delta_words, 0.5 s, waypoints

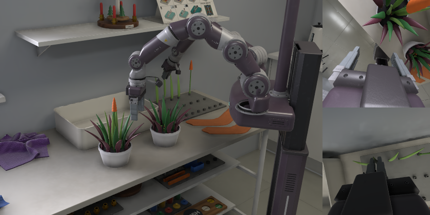R 40 741 2259, -33 86 40, 78 1 62, 9. L -84 638 1460, 0 100 0, 20 0 98, 94. Base. Camera 922, 1 39 92, 100 -2 0

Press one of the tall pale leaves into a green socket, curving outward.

R right 2 up 9 near 9 tipaway 0 close 9 L right 0 tipaway 0 B500500500
